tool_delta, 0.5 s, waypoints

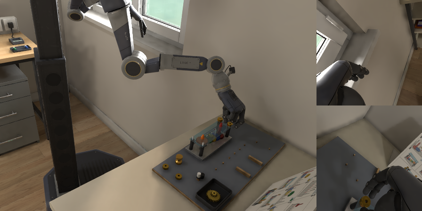R 332 579 848, -1 100 0, 73 1 -68, 22, tips 13 29 124, 23 65 125, 7 65 125, -9 40 63, -21 39 57. L -108 418 1399, -17 98 -1, -98 -17 -7, 96, tips 15 12 123, 21 -106 124, 4 -106 125, -13 -107 122, -28 -104 102. Base. Camera 671, 4 53 85, 100 -8 0

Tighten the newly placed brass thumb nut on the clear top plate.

R500500502499500461502t501499500i500501500m500501500r499500503l500500502 L500499500 B500500500
